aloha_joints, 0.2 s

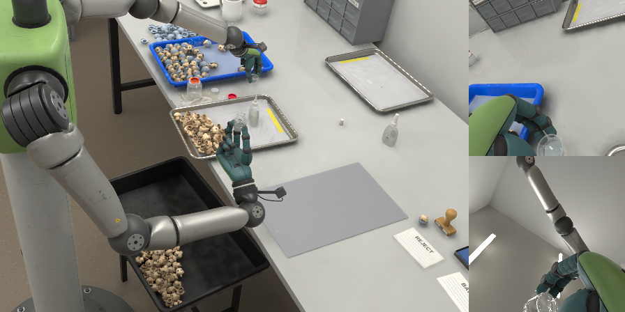R joints 25 13 -25 63 152 -92 87, 520 -70 294, 2 22 98, -27 94 -21, 24, tips 15 26 125, 24 65 126, 6 65 126, -10 43 56, -22 42 51. L joints 72 37 -107 36 68 -35 75, 724 496 58, 12 -11 -99, -66 -75 1, 27, tips 15 -25 124, 24 -68 126, 6 -67 126, -10 -41 60, -22 -40 55. Camera 161 -1213 1233, 22 72 -65, 97 -22 8
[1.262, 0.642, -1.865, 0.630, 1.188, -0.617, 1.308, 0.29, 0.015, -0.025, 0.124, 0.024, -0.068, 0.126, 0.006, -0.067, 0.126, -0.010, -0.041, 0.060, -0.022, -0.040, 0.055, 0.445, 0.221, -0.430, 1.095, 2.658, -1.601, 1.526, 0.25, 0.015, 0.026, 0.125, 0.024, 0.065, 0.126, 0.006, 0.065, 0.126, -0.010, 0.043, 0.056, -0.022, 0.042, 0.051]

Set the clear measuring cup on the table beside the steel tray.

[1.189, 0.561, -1.823, 0.465, 1.234, -0.562, 1.228, 0.13, 0.015, -0.030, 0.124, 0.024, -0.067, 0.124, 0.006, -0.065, 0.125, -0.010, -0.041, 0.060, -0.021, -0.040, 0.055, 0.447, 0.219, -0.430, 1.089, 2.657, -1.608, 1.522, 0.09, 0.016, 0.044, 0.120, 0.022, 0.057, 0.123, 0.006, 0.055, 0.122, -0.010, 0.042, 0.056, -0.021, 0.042, 0.051]
